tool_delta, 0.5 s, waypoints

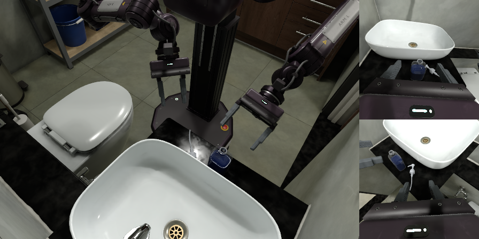R -4 569 489, 14 74 -66, -98 1 -19, 52. L 178 577 378, -65 42 -63, -71 -6 70, 95. Camera 729, 2 81 59, 100 -2 0

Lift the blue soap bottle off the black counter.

R517458559490489510500 L425503514507509504500
